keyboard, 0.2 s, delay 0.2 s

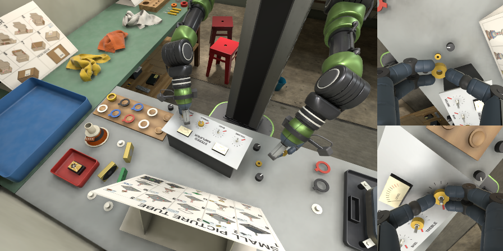R -35 584 460, 0 100 2, -16 -2 99, 12, tips 0 -15 129, 12 15 130, -12 14 130. L 259 537 278, 0 100 0, -84 0 -54, 13, tips 0 16 130, 12 -15 130, -12 -14 130. Base. Camera 703, -3 81 58, 100 4 0

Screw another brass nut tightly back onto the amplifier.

R> x12 L> x13
